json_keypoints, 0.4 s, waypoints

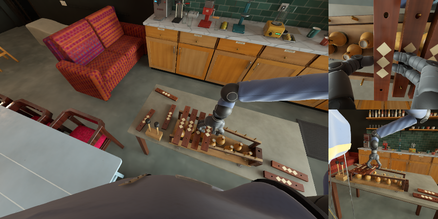R 503 -277 159, 1 0 -100, 33 94 0, 39, tips 0 -31 159, 15 30 160, -15 30 160. Base. Camera 129 -4 930, 57 3 -82, 5 -100 0
{"arm": {"points": [501.4, -276.9, 278.5, 493.2, -304.6, 158.4, 512.4, -249.1, 158.7], "thumb": [0.0, -31.2, 158.7], "index": [15.2, 29.9, 159.6], "middle": [-15.2, 30.0, 159.7]}, "base": [0.0, 0.0, 0.000]}

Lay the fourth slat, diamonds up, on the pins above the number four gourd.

{"arm": {"points": [501.4, -276.0, 280.7, 491.5, -308.3, 160.6, 513.9, -243.7, 160.9], "thumb": [0.0, -35.9, 159.8], "index": [15.2, 34.7, 161.7], "middle": [-15.2, 34.8, 161.8]}}
